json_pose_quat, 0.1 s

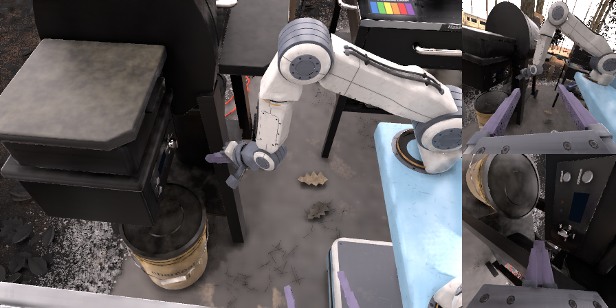R 785 -263 655, 69 -36 -63, 63 -12 77, 0. L 529 157 877, 22 -96 -14, -91 -26 33, 80. Camera 635 371 1484, 9 -62 -78, -99 -12 -2
{"right": {"position": [0.785, -0.263, 0.655], "rotation": [0.387, 0.724, 0.538, 0.190], "gripper": 0.000}, "left": {"position": [0.529, 0.157, 0.877], "rotation": [0.488, 0.661, -0.365, 0.438], "gripper": 0.080}}

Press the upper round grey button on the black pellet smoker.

{"right": {"position": [0.795, -0.234, 0.649], "rotation": [0.435, 0.659, 0.556, 0.260]}, "left": {"position": [0.529, 0.156, 0.877]}}
